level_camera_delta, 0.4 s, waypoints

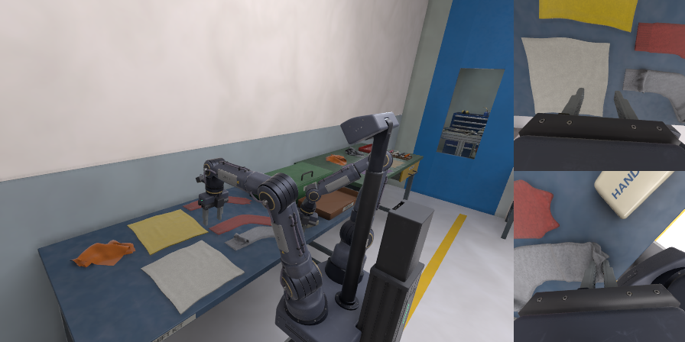R 246 708 1133, -17 99 3, 98 17 -14, 13. L -145 550 952, -6 100 6, 71 0 70, 56. Base. Camera 1523, 2 33 94, 100 -6 0

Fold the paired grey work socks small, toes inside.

R495502500500500504493 L500500500 B500500500
